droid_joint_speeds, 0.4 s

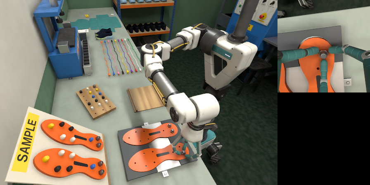R joints 95 -9 -89 73 -91 91 -141, 446 249 877, 0 1 -100, 74 67 0, 22, tips 0 -18 199, 16 9 200, -15 9 199. Torso joints 278. Base. Camera 777 452 1529, -34 -66 -67, -90 44 2

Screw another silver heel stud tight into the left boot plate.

[0.00, 0.00, 0.00, 0.01, 0.00, 0.00, 0.01, 0.92, 0.000, 0.009, 0.000, -0.012, -0.006, 0.000, 0.008, -0.006, 0.000, 0.000, 0.000, 0.000, 0.000]
